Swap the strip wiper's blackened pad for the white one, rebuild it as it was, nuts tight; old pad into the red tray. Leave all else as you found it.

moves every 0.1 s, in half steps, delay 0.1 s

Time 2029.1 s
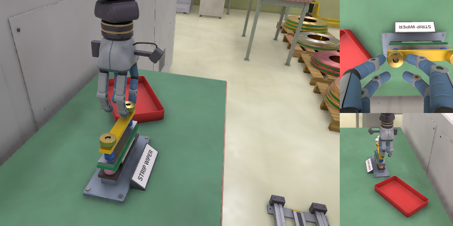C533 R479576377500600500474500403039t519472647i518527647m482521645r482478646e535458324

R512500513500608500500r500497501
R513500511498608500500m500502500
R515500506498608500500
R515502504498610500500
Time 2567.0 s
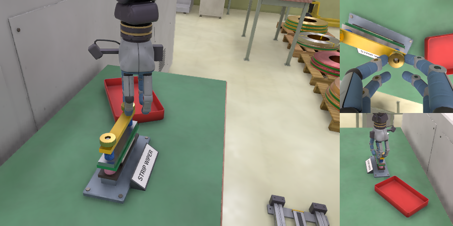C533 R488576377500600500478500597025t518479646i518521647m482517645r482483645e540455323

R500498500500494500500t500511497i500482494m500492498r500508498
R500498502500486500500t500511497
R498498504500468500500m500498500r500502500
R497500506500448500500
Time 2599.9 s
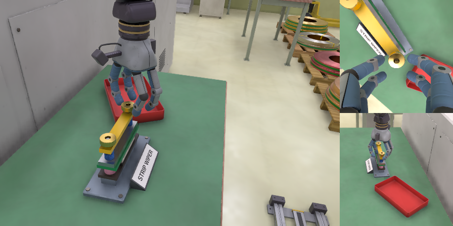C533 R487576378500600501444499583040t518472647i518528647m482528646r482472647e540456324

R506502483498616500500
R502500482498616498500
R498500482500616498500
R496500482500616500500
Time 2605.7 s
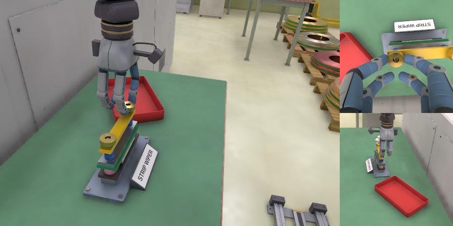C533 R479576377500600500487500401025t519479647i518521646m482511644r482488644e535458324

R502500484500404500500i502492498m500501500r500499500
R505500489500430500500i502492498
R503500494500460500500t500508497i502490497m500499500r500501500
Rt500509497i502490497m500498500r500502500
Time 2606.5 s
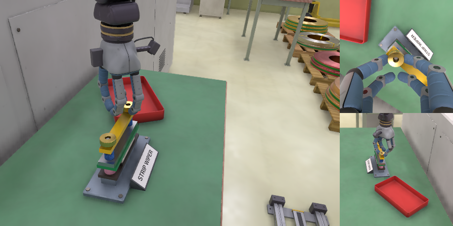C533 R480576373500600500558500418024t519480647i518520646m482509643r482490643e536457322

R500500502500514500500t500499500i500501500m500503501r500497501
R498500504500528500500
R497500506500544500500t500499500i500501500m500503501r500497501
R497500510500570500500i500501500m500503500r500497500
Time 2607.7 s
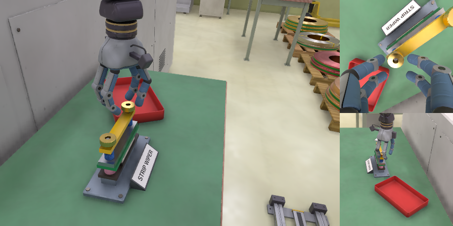C533 R481576380499600500416500446040t519472647i518528647m482527646r482473646e536458326

R515500504500606498500r500499500
R516500502498606500500
R518500500498608500500
R516500496500608500500
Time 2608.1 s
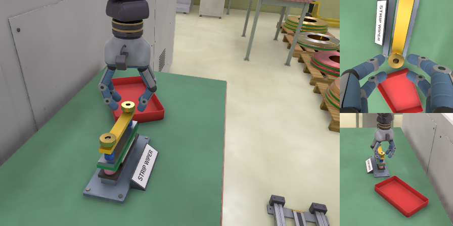C533 R484576380500600500402500517040t519472647i518528647m482527646r482472646e538457326

R513500494500606500500
R513500490500606500500
R511502489498606500500
R509500487498606500500
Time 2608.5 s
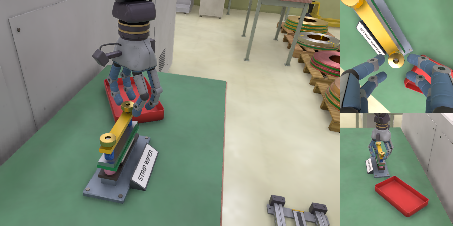C533 R487576378500600500440500580040t519472647i518528647m482527646r482472646e539456324

R507500487498600500500
R503500492500566500500
R502500496
hold
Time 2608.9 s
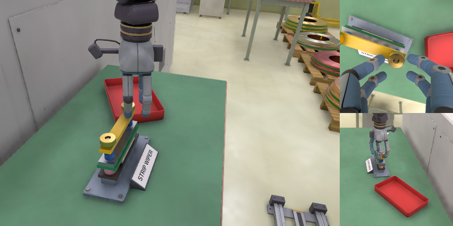C533 R488576377500600500483500599040t519472647i518528647m482527646r482472646e540455323

hold
Rt500502500i500498500m500499500r500501500
Rt500506500i500495500m500495500r500505500
hold
Rt500506500i500495500
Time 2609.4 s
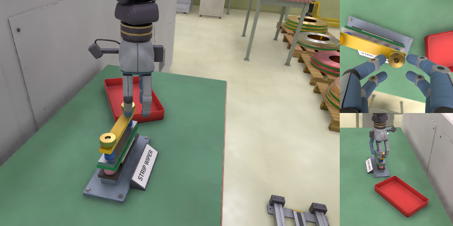C533 R488576377500600500483500598032t519476647i518525647m482524646r482476646e540455323

Rt500505500i500495500m500495500r500504500
Ri500495500r500504500
Rt500501500i500499500m500496500r500504500
Rt500504498i500495498m500497499r500503499
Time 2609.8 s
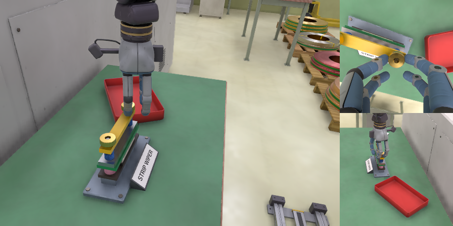C533 R488576377500600500483500598027t519479647i518522647m482520646r482480646e540455323

Rt500509497i500489496m500492497r500508497
Rt500513496i500483494m500486495r500514495
Rt500512495i500483494
R498500502500490500500t500513496i500482494m500491497r500509497
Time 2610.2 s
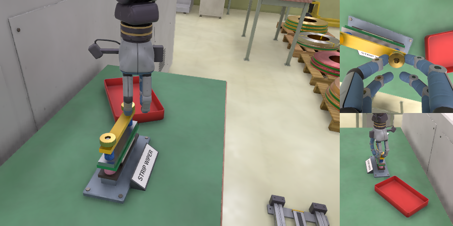C533 R488576377500600500483500598024t519481647i518521646m482508642r482491642e540455323

R498500504500478500500t499512496i500483495m500497499r500503499
R497500506500458500500t499510496i500485495m500501500r500499500
R497500508500440500500t499509497i500488496m500503501r500497501
R493500511500418500500t499508498i500490497m500505502r500495502
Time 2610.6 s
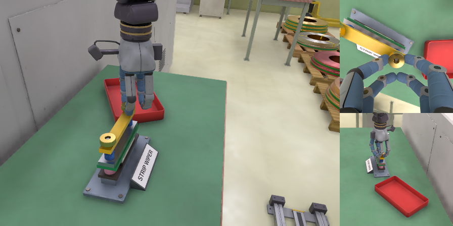C533 R487576377500600500457500590024t519481647i518521646m482508642r482492642e540456324

R493500513502400500500t499507498i500491497m500505502r500495502
R489500511502392500500i500491498
R487500510502390500500t500507498i500492498
R485500508502390500500i500491498
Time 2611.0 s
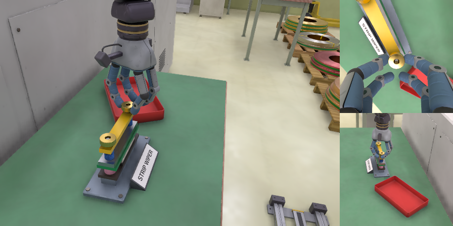C533 R485576380500600500408500540025t519480647i518521647m482512644r482487644e538457325

R482500504500390500500
R482500498500392500500
R484500500500392502500
R483500496502392502500i500494498m500502501r500498501
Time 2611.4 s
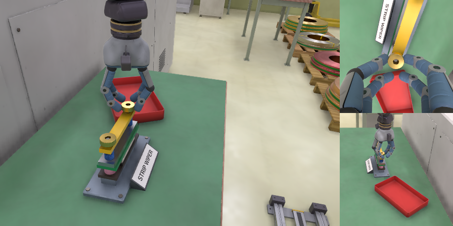C533 R482576380500600500406500466024t520480647i518520647m482512644r482487644e536458326

R485500492502390500500t499506498i500495498m500503501r500497501
R487498489502390500500
R488500485500390500500
R490498485500392502500t499507498i500493498m500499500r500501500
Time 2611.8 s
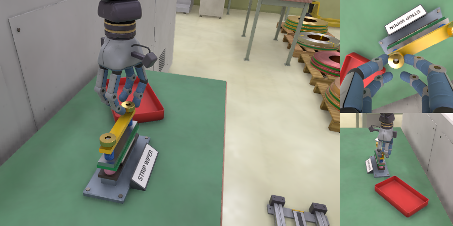C533 R480576378500600500456500410025t519480647i518521647m482515645r482485645e535458325

R494500483500392502500t499510497i500490497m500496499r500504499
R500500482502392500500t499511496i500489497m500494498r500506498
R500500482502394500500m500496498r500504498
R502500486500410500500t499509497i501491498m500499500r500501500
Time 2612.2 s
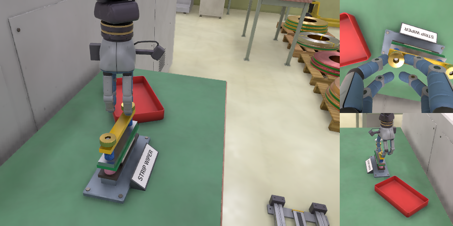C533 R479576375500600501529501404024t519480647i518520647m482510643r482489643e535457323

R505500489500430500500t499508497i501492498m500503501r500497501
R501500492500460500500t499507498i501493498
Rm500504501r500496501
Ri501494498
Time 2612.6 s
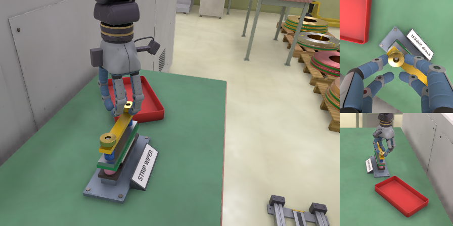C533 R479576373500600500558500419025t519480647i518521647m482512644r482487644e536457322

Ri500493497m500501500r500499500
Rt500506498i500494498m500499500r500501500
R500500500500506500500t500502500i500498500m500499500r500501500
R500500502500514500500t500499500i500500501
R498500504500530500500i500501500m500501500r500499500
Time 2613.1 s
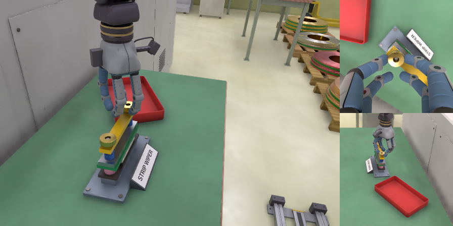C533 R479576373500600500555500416026t519479648i518521647m482513645r482486645e536457322

R497500506498546500500t500499500i500501500m500502500r500498500
R497500510498574500500i500501500
R498500514498598500500t500497500i500503500m500504500r500496500
R500500516500612500500t500494499i500506500m500509501r500492501
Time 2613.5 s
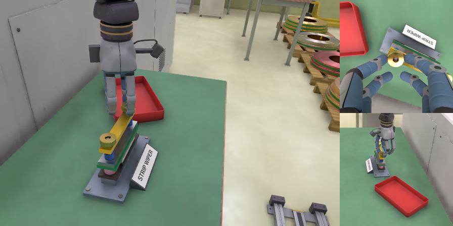C533 R479576375500600500510500400030t519477648i518523647m482515645r482484645e535458324

R502500518500616500500t500493499i500506500m500511502r500490502
R508500517500616500500t500496499m500510501r500491501
R510502515498616500500t500499500m500506501r500494501
R514502513498616500500t500501500
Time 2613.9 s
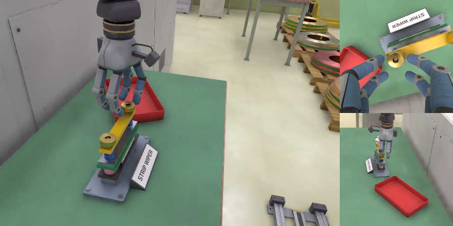C533 R480576379500600500435500424041t519471647i518528647m482526646r482474646e536458325

R513500511498616498500r500498501
R517500506500616498500m500501500
R516500502500616500500r500499500
R518500500500616500500
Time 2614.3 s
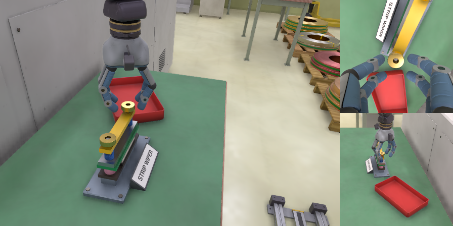C533 R483576380500600500400500496041t519472647i518528647m482527646r482472647e537458326

R516500498498616500500
R515500494498616500500
R515500490500616500500
R513500486500616500500
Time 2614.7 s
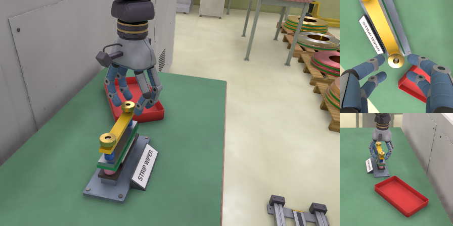C533 R486576379500600500428500570041t519472647i518528647m482528646r482472646e539456325

R508500485498616500500
R506500483498616500500
R502500482498616500500
R498500482500616500500
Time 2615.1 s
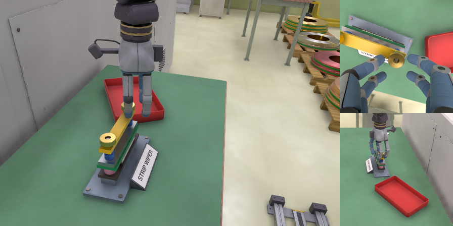C533 R488576376500600500501500600041t519472647i518528647m482528646r482472646e540455323

R496500482500616498500
R492500485498616498500
R488500487498616500500
R485500490500616500500
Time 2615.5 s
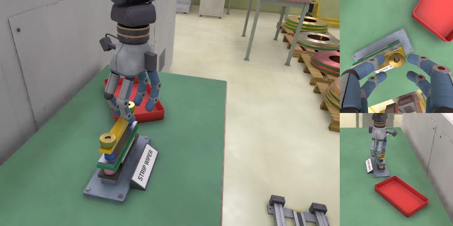C533 R486576373500600500574500568041t519472647i518528647m482528646r482472646e540455321

R485500492500616500500
R483500494498616500500
R482500498498616500500
R482502502500616500500
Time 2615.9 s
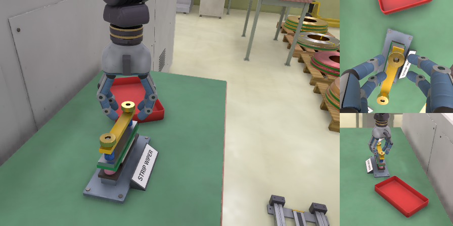C533 R483576371500600500600500493041t519472647i518528647m482528646r482472646e538455321

R484502504500608500500
R490500503500570500500
R496500502498530500500
hold
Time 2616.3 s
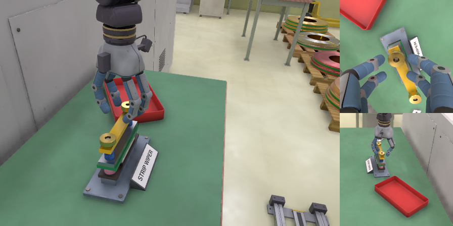C533 R481576372500600500583500445041t519472647i518528647m482528646r482472646e537456321

hold
Rt500502500i500497499m500499500r500501500
Rt500506500i500494499m500495500r500505500
Rm500492500r500508500
Rt500506500i500495500m500496500r500505500
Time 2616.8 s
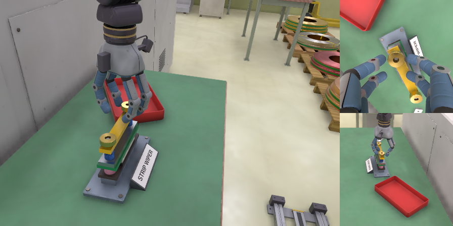C533 R481576372500600500583500445032t519476647i518524646m482524646r482476646e537456322

Rt500506500i500496500m500496500r500505500
Ri500496500m500496500r500504500
Rt500503499i500498499m500498499r500503499
Rt500506497i500491497m500492497r500508497
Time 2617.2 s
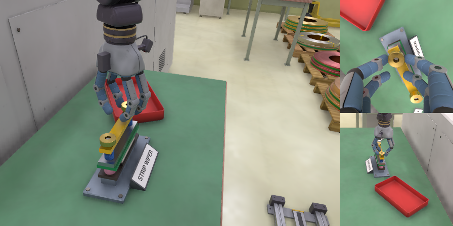C533 R481576372500600500583500445027t519479647i518522647m482520646r482481646e537456322

Rt500511495i500485494m500487495r500513495
Rt500512495i500484494m500487495r500513495
R500498500500498500500t500513496i500484495m500490497r500510497
R502498498500490500500i500484495
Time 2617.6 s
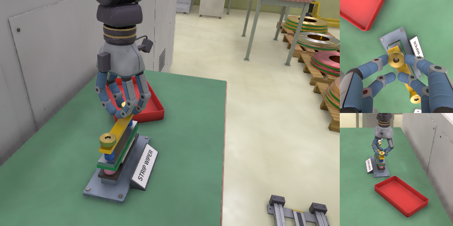C533 R481577372500600500583500445024t519480646i518521646m482508642r482493642e537456322

R504498498502480500500m500498500r500502500
R506498497502460500500t500512496
R510500497500438500500t500511496i500486496m500499500r500501500
R514500498500414500500t499509497i500488497m500501501r500499501
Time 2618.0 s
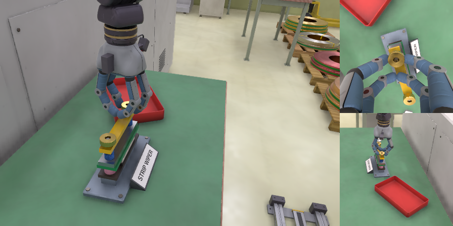C533 R482576372500600500595500469024t519480647i518520646m482507642r482493642e537456321

R516498498502394500500t499508497i500490497m500503501r500497501
R518498500502384500500t499507497i500490497m500504501r500496501
R518500502502380500500t499506498i500492497m500505501r500495501
R515500510500382500500t499505499i500493498m500505502r500495502
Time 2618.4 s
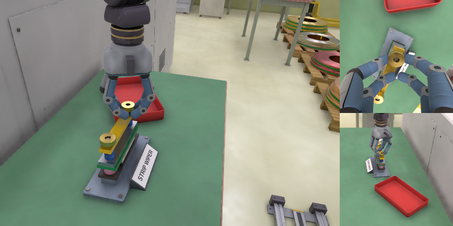C533 R485576372500600500590500544025t519480646i518521646m482511643r482490643e539455321

R512500513500382500500t499508498i500488497m500499500r500501500
R510500515500382500500t500511497i500484495m500494498r500506498
R508500515502380500500t500512496i500483494m500492497r500508497
R504500518502380502500t500510497i500486496m500496499r500504499
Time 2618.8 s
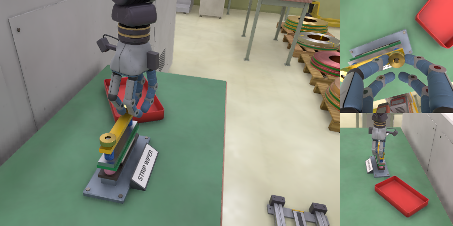C533 R488576374500600500529500596024t519481647i518521647m482508642r482493643e540455322

R500500518500380500500t499507498i500490497m500503502r500497501
R498500518500382500500t499506498i501491498m500505502r500495502
R496500517502382500500t499505498i501492498m500505502r500494502
R492500515502380500500i501494498m500505501
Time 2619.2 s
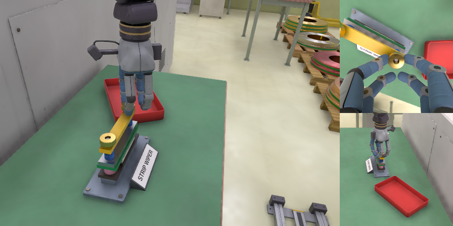C533 R487576378500600500449500586024t519480647i518521647m482511644r482489644e539456324

R489500513502380500500t499505498i501495498m500504501r500496501
R485500510500382500500t499504499i501495499r500497501
R483498508500382500500t499505499i501493498m500501500r500499500
R480500502500382500500t500507498i501490497m500497499r500503499
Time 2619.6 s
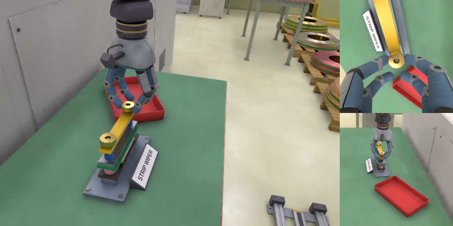C533 R484576380500600500402500521026t519480647i518521647m482515645r482486645e538458326

R482500498502380502500i501490497r500503499
R481500496502380502500t500509497i501491497r500503499
R483500492502382500500t499507498i501493498m500500501r500500501
R485500490502382500500t499506498i501495499m500502501r500498501
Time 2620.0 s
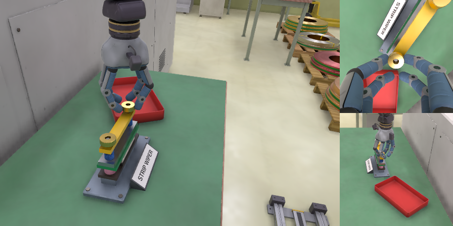C533 R481576379500600500419500442024t519479647i518520646m482512644r482488644e536458325

R486498487500382500500i501495499
R490498483500382500500i501494498
R492500483500382502500i501494498
R498500480500382502500i501494498
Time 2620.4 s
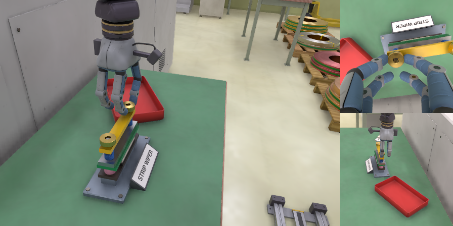C533 R479576376500600500488500401025t519479647i518520647m482514645r482487645e535458324

R500500482500384500500i501494498
R504500485502404500500t499508498i501492498m500498499r500502499
R505500489500428500500t499509497i501491497m500497498r500504498
R505500493500460500500i501491497m500497499r500503499
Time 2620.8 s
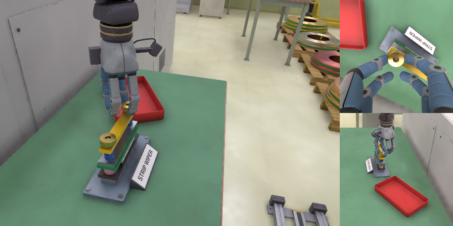C533 R479576374500600500548500412025t518479647i518521646m482513645r482487645e536457323

Ri501491498
Ri501491497
Rt500509497i501490497r500501499
R500500500500502500500t500507498i501493498r500501500
R500500500500506500500t500502500i500498500r500501500
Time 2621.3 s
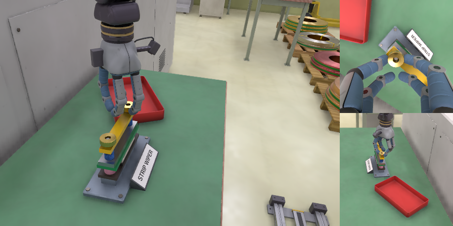C533 R480576373500600500558500419024t519480647i518520646m482511644r482490644e536457322

R498500500500514500500t500499500i500501500m500501500r500499500
R498500502500528500500r500498500
R497500506500546500500t500500499i500501500m500502500
R497500512498572500500t500500499i500501500m500502500r500497501
